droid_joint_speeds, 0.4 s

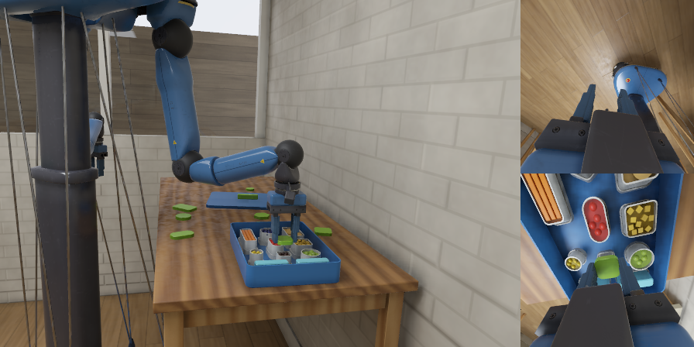R joints 90 3 105 1 -109 -127, 83 -587 83, 1 0 -100, 60 -80 0, 41. L joints 36 -5 119 0 -114 -36, 329 399 108, 0 0 -100, 0 -100 0, 42. Torso joints 788. Base. Camera -833 -949 434, 89 43 -18, 44 -90 4

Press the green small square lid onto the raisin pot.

[0.08, 0.03, -0.09, 0.00, 0.06, -0.11, 0.67, 0.00, 0.00, 0.00, 0.00, 0.00, 0.00, 0.55, 0.000, 0.000, 0.000, 0.000]
